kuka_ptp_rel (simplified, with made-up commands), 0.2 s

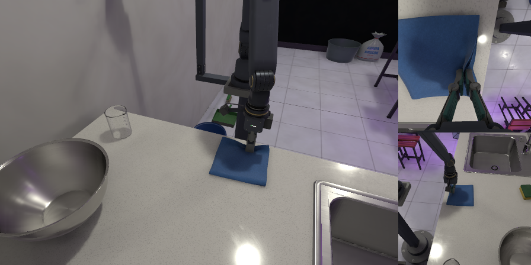R joints -7 26 10 127 -9 28 110, 423 89 929, -1 0 -100, -100 -6 1, 4. Camera 964 140 1413, -72 -30 -63, -38 93 -1

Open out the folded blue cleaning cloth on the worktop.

PTP_REL {A1 0.05, A2 0.46, A3 -0.05, A4 -0.94, A5 0.03, A6 0.48, A7 -0.19}
GRIP(6.1)
